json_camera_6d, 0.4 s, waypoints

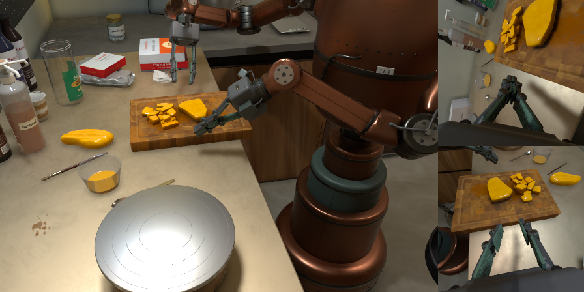R -121 -232 1224, -2 99 -10, -96 -5 -28, 44. L -49 -46 983, -80 48 35, 59 57 57, 0. Camera 1526, 0 -80 -60
{"right": {"position": [-0.121, -0.232, 1.224], "rotation": [0.280, -0.093, -0.955, -0.960, -0.051, -0.277], "gripper": 0.044}, "left": {"position": [-0.049, -0.046, 0.983], "rotation": [-0.072, -0.665, 0.743, 0.593, 0.571, 0.568], "gripper": 0.000}}

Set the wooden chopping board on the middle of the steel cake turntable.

{"right": {"position": [-0.129, -0.196, 1.248], "rotation": [0.279, -0.093, -0.956, -0.960, -0.051, -0.275], "gripper": 0.044}, "left": {"position": [-0.058, -0.012, 1.009], "rotation": [-0.072, -0.666, 0.743, 0.592, 0.571, 0.569], "gripper": 0.000}}
